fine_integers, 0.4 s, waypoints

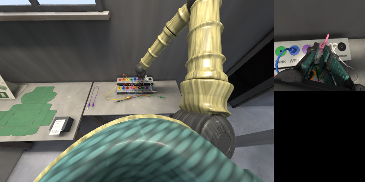R 669 -429 136, 33 -34 -88, -75 -66 -3, 13. Base. Head -30 54. Camera 113 -38 836, 50 -29 -81, -51 -86 0
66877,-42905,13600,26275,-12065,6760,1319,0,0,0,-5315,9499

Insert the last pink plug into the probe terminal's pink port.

66902,-42965,12849,26278,-12055,6776,0,-5,0,-1,-5288,9481
